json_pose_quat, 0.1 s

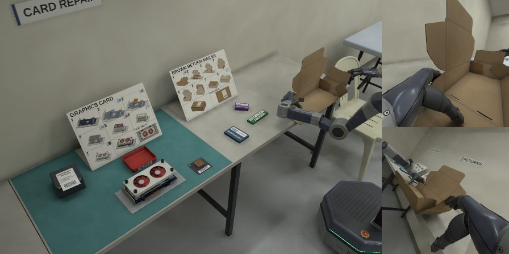R 440 -240 883, 45 46 -76, 54 54 65, 96, tips 15 -12 123, 21 105 125, 3 107 125, -13 107 122, -28 104 102. L 571 140 830, -14 -77 -62, -80 46 -39, 96, tips 26 13 122, 21 -98 126, 4 -106 126, -13 -107 122, -28 -104 102. Base. Camera -289 1687 1988, 60 -50 -63, -64 -77 0
{"right": {"position": [0.440, -0.240, 0.883], "rotation": [0.129, 0.356, 0.869, 0.320], "gripper": 0.096, "thumb": [0.015, -0.012, 0.123], "index": [0.021, 0.105, 0.125], "middle": [0.003, 0.107, 0.125], "ring": [-0.013, 0.107, 0.122], "little": [-0.028, 0.104, 0.102]}, "left": {"position": [0.571, 0.140, 0.830], "rotation": [0.251, 0.378, -0.817, 0.356], "gripper": 0.096, "thumb": [0.026, 0.013, 0.122], "index": [0.021, -0.098, 0.126], "middle": [0.004, -0.106, 0.126], "ring": [-0.013, -0.107, 0.122], "little": [-0.028, -0.104, 0.102]}, "base": [0.000, 0.000, 0.000]}

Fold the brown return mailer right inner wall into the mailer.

{"right": {"position": [0.436, -0.209, 0.891], "rotation": [0.142, 0.413, 0.849, 0.297], "index": [0.021, 0.107, 0.124], "middle": [0.004, 0.107, 0.125]}, "left": {"position": [0.568, 0.138, 0.822], "rotation": [0.244, 0.371, -0.819, 0.362], "thumb": [0.012, 0.015, 0.120], "index": [0.022, -0.094, 0.127], "middle": [0.004, -0.106, 0.125]}}
